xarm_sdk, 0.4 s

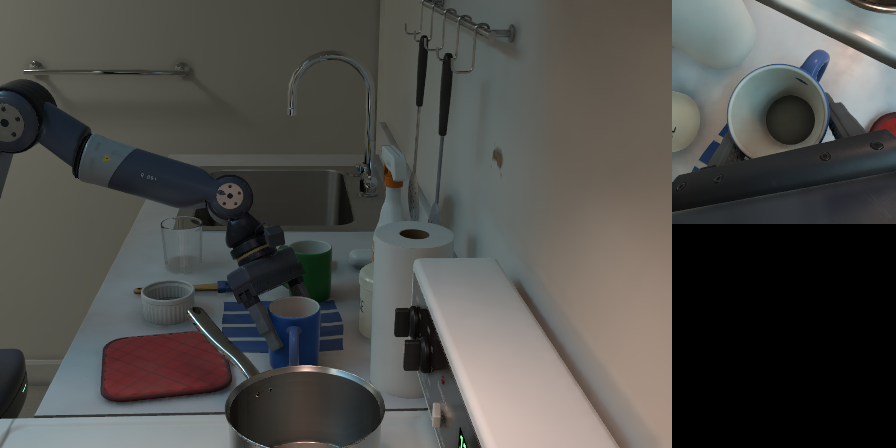R 662 -129 55, 44 -40 -81, -67 -74 0, 78. Camera 651 -1252 624, 6 94 -33, 100 -6 2
arm.set_servo_cartesian([662.4, -128.6, 54.8, 179.8, -36.2, -42.0])
arm.set_gripper_position(599)

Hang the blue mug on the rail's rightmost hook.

arm.set_servo_cartesian([662.9, -129.1, 60.9, 179.8, -36.2, -42.0])
arm.set_gripper_position(521)
